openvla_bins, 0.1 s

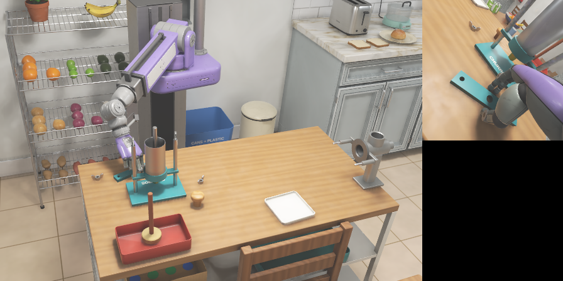R -279 105 1675, -5 83 55, 63 45 -63, 40, tips 15 20 122, 23 75 123, 6 75 123, -8 31 78, -18 32 70. Base. Camera 1039, 5 -83 -55

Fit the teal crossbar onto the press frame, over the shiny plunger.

128 128 128 128 128 128 83 128 128 128 128 128 128 128 128 128 128 128 128 128 128 128 128 128 128
